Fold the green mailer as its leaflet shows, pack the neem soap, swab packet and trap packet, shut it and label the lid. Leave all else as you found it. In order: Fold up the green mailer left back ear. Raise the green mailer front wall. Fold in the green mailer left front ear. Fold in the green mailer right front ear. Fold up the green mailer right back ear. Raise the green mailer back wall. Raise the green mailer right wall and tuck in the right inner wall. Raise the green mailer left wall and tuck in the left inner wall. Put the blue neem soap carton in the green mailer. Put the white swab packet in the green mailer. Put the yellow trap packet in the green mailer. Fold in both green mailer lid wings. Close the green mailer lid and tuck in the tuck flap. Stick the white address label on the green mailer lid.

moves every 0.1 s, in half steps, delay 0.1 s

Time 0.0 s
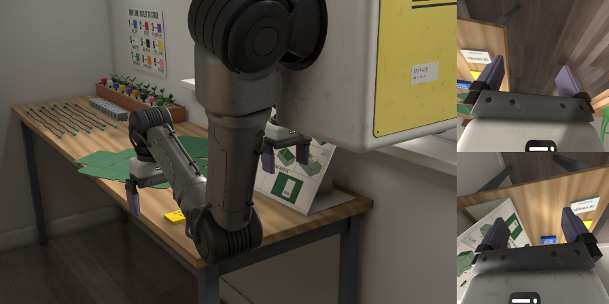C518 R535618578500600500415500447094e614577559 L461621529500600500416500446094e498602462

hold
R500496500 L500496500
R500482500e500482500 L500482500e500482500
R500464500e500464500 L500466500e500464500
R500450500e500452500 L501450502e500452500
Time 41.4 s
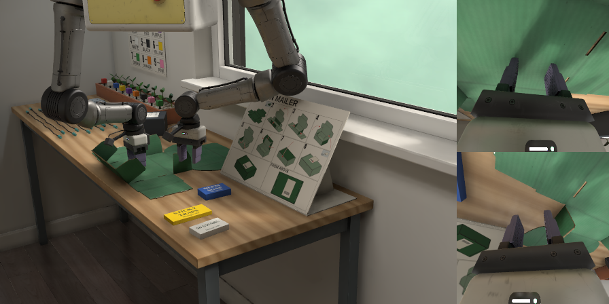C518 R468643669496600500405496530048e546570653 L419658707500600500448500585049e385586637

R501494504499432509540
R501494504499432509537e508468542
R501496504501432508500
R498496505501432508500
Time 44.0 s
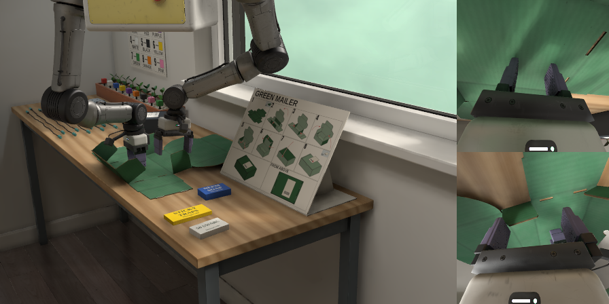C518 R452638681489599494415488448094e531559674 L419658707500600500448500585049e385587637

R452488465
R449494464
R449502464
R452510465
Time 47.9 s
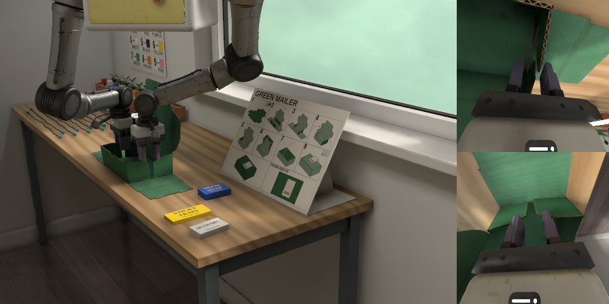C518 R436641671498600498415497447034e513565671 L406651721500600499448501585031e378586646

L503536497
L501514497
hold
hold
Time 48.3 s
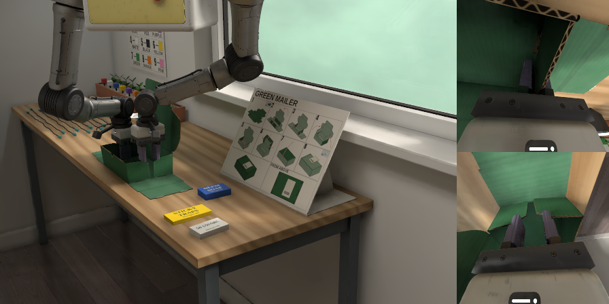C518 R436641671498600498415497447034e513565671 L406656720500600499448500585003e379586647

hold
R504504499501500502496
R505480496501502502500
R507454491499506503466
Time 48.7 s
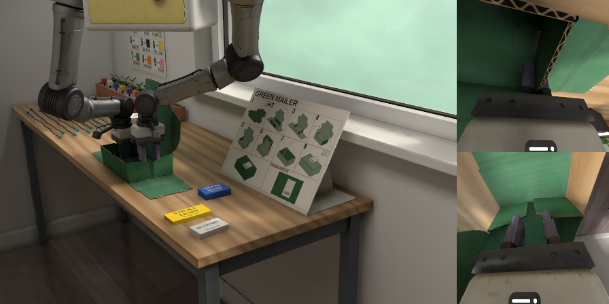C518 R436640670497600499415497448032e514565671 L406656720500600500448500585003e379586647

R514446480501522508500e542496503
R521458466504542516500e560512478
R529478454506560521500e574532447
R533492446505570524500e578546420
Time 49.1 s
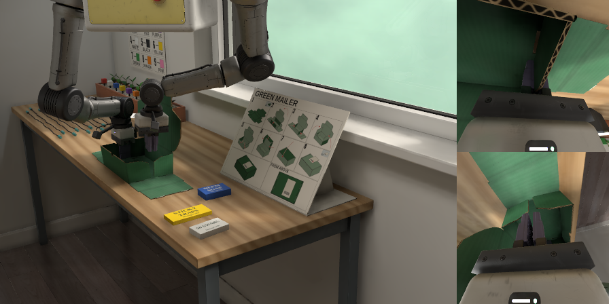C518 R440631664487599503405489471000e525567667 L406656720500600500448500585003e379586647

R534500444506574526500e577550401
R536502443507574528500e572548388
R537510440507574528500e566544373 L500500500497500499500
R540520437507572528500e559538361 L500500500494500496500
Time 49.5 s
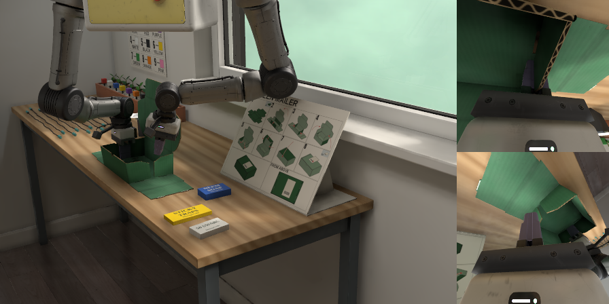C518 R448631653474595517407471522000e541577645 L406656720500600499448501585003e379586647

R544538431506572526500e550528349 L499500503493500494500
R546552426508570525500e542518344 L499500503493500494500
R547562422507568523500e528508347 L498500501493500494500
R542562427506562521500e516502365 L500500500492500497500
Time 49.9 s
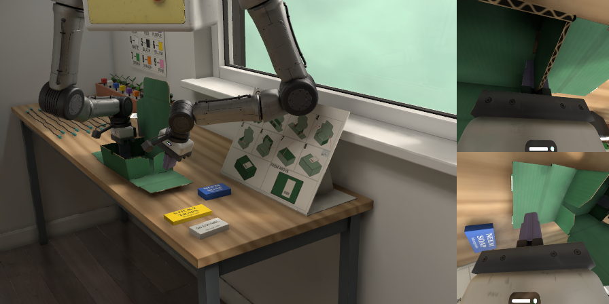C518 R457641638471589536435455561000e549581614 L406656720504600494448507585003e379586649

R529564452504544516500e500500408
R512562480504526509500e482504438
R500554504502512506500e474508461
R493542509 L498500501
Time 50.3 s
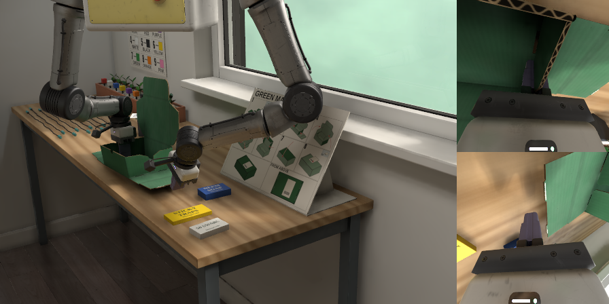C518 R460653632473586544455448573000e547581599 L406656720504600493448508585003e379586650

R495524509
hold
hold
hold
R492504514505500502500
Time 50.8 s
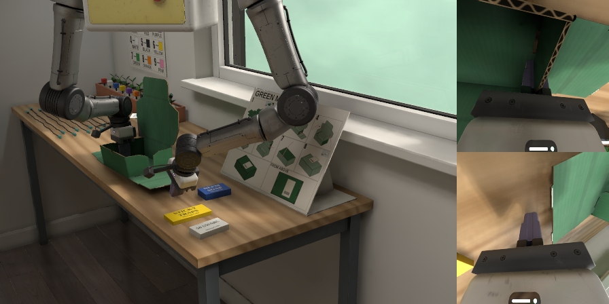C518 R460656633473586544455448573000e545582599 L406656720504600493448508585003e379586650

R486506529510498505500e483504496
R482504531511498506500e480504488
R485496523511500506500e485502484
R491484514509500505500 L500500500502500499500
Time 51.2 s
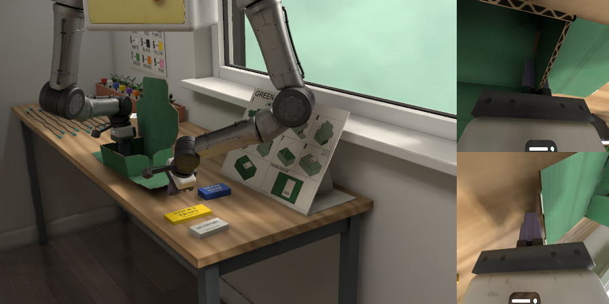C518 R457657639469581550457441569000e542583597 L406656720504600493448508585003e379586650

R495470509506500504500 L502500499505500502500
R497458508 L501500497506500504500
R494450513503500501540 L503500497506500504500
R488450520503500501540 L502500499508500503500
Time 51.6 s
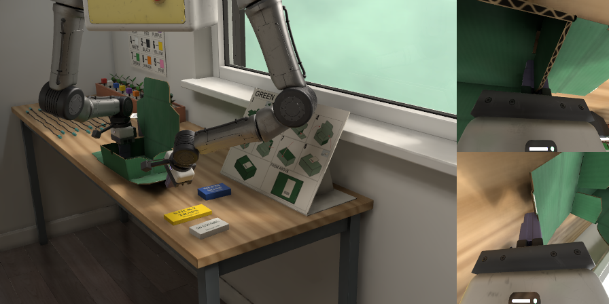C518 R456649641468579552458439567000e544582596 L406656720502600496447504585003e379586648

R484452526503500503540e504502516 L500500500508500503500
R483458528503500501540e498504522 L500500500
R482464531503500501540e494506522
R478472532503500501539e487506522
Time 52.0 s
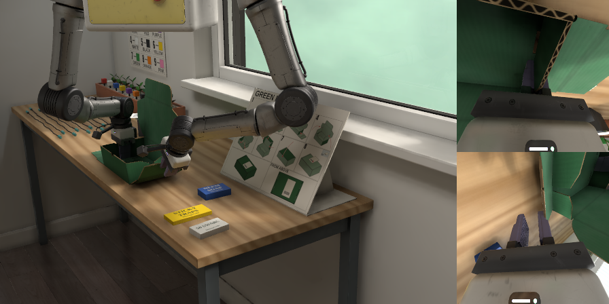C518 R452640646467578553459437566029e544583600 L406656720500600500447500585003e379586647

R478478537503500501500
R473486541503500501500
R473494545
R471504548
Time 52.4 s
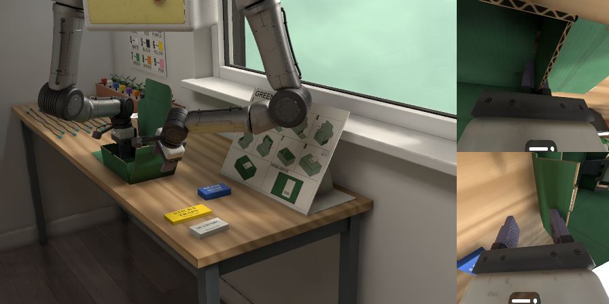C518 R447636654466577555459436565059e539585605 L406656720500600500447500585003e379586647

R470514550e467510543
R470518550e466508545
R470518548e467506541
R474514543
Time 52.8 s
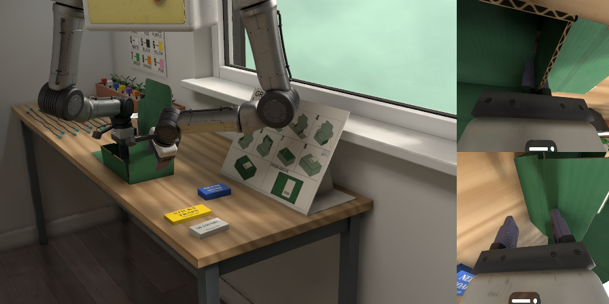C518 R441640664466576555459436565059e532586613 L406656720500600500447500585003e379586647

R477510539497500499500
R475510540486500492500
R474508544475500486500
R476508542469500482500
